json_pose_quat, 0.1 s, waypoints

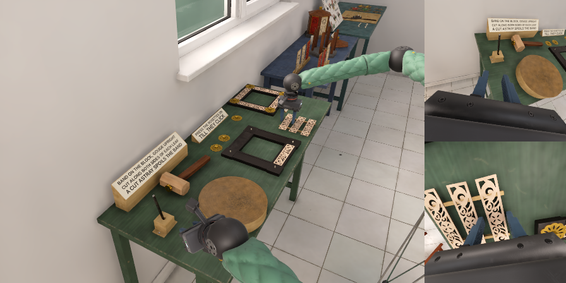R 783 -452 800, 0 0 -100, 100 4 0, 48. L 728 528 994, 71 -34 -61, -43 -90 0, 30. Base. Camera 375 1005 1688, 42 -71 -57, -86 -50 -1
{"right": {"position": [0.783, -0.452, 0.800], "rotation": [0.001, -0.693, -0.721, 0.002], "gripper": 0.048}, "left": {"position": [0.728, 0.528, 0.994], "rotation": [0.098, 0.876, -0.196, 0.429], "gripper": 0.030}, "base": [0.000, 0.000, 0.000]}

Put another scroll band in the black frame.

{"right": {"gripper": 0.033}, "left": {"position": [0.727, 0.527, 0.994], "rotation": [0.098, 0.876, -0.197, 0.428]}}
